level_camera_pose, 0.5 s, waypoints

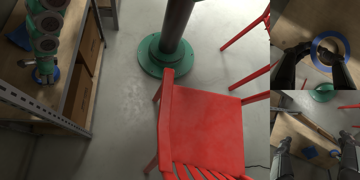R -208 315 736, 0 100 0, 58 0 -81, 126, tips 0 -75 146, 12 74 147, -12 74 147. L -379 587 305, -39 90 -19, -43 0 90, 9, tips 0 10 146, 12 -14 147, -12 -18 145. Camera 1226, 1 91 40, 100 -1 0
R448579434500600500558500419126t500500500i500500500m500500500 L405647326461590481457500590009t500500500i500500500m500500500

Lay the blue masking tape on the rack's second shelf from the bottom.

L405650326460590481457500590000t500483492i500520492m500505499
